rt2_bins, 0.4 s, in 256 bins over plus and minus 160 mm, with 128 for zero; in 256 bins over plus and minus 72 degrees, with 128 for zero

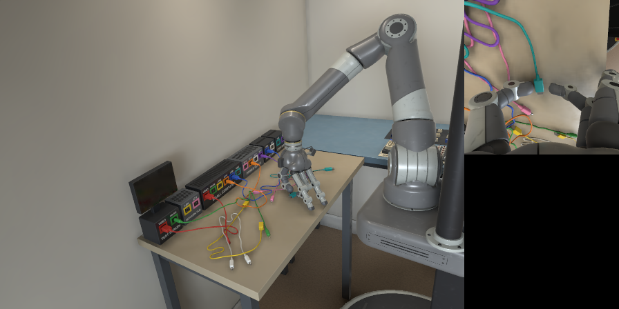R 430 32 11, -2 8 -100, -94 34 4, 27, tips 0 -27 158, 30 116 165, 0 23 161, -30 118 162. Base. Camera -143 940 653, 63 -67 -40, -76 -64 -13

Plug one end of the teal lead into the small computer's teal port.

0 124 118 134 122 129 142 212 128 128 128 128 129 127 128 128 128 128 129 127 128 128 128
